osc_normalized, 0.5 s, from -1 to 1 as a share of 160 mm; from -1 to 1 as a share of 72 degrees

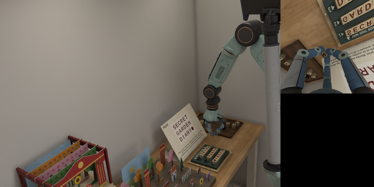R 369 170 70, 2 -1 -100, 47 88 0, 11, tips 0 -18 147, 3 2 146, -17 9 146. Base. Camera -822 1017 943, 86 -33 -39, -40 -91 -10

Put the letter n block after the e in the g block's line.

[-0.615, 0.585, -0.046, 0.000, 0.000, 0.000, 1.00, 0.000, 0.000, 0.000, 0.008, 0.005, 0.004, 0.000, 0.000, 0.000, 0.000, 0.000, 0.000]
